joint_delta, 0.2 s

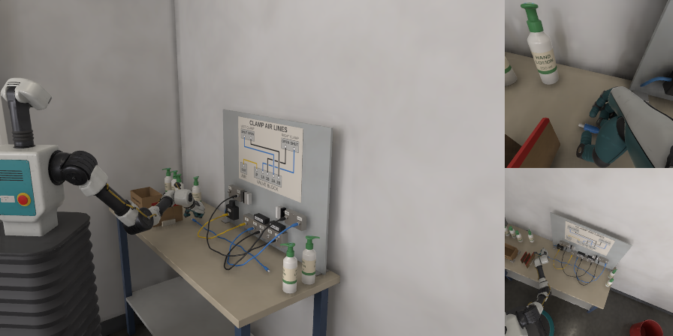R joints 26 25 69 18 -48 53, 615 -441 32, 41 36 -84, 66 -75 0, 14, tips 17 27 106, 17 67 108, 6 43 74, -10 40 66, -21 39 59. Torso joints 401. Base. Camera -1330 -900 809, 96 7 -26, 7 -100 0

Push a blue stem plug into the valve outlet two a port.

R512495461504525485497t500503500i501496499m500500499r500500499l500500500 B500500500
